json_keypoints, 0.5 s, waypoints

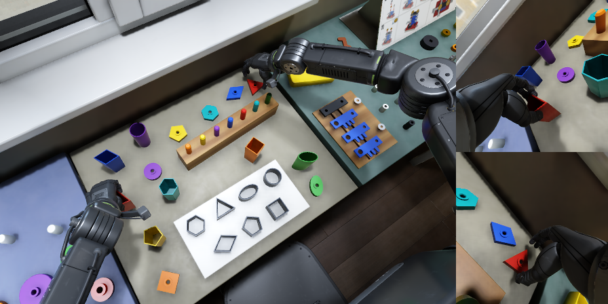R 692 -226 800, 0 0 -100, 97 23 0, 62, tips 13 2 105, 20 77 105, 5 77 105, -9 34 55, -18 33 50. L 550 288 845, 0 0 -100, -99 12 0, 27, tips 13 -21 104, 21 -61 105, 4 -59 105, -8 -34 49, -18 -34 44. Base. Camera 300 172 1535, 29 -24 -93, -54 -84 5
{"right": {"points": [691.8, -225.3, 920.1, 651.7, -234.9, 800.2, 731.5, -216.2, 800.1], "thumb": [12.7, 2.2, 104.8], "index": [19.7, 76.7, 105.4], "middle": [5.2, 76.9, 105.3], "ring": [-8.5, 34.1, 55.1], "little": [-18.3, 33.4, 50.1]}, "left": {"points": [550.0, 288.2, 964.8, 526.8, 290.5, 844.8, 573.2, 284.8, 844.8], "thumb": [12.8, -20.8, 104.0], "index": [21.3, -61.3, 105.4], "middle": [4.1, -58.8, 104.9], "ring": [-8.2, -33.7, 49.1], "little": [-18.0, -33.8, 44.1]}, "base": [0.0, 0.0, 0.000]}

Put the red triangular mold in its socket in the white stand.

{"right": {"points": [691.4, -225.6, 920.6, 651.2, -235.1, 800.6, 731.3, -216.3, 800.5], "thumb": [12.8, 2.6, 104.6], "middle": [5.2, 77.4, 105.3], "ring": [-8.6, 34.2, 55.0], "little": [-18.1, 33.4, 50.2]}, "left": {"points": [509.5, 229.0, 1048.6, 493.2, 229.9, 928.6, 526.1, 227.1, 928.6], "thumb": [14.2, -36.5, 99.1], "index": [19.0, -52.4, 103.6], "middle": [4.5, -51.9, 102.1], "ring": [-8.2, -34.6, 48.3], "little": [-18.0, -34.9, 42.6]}}
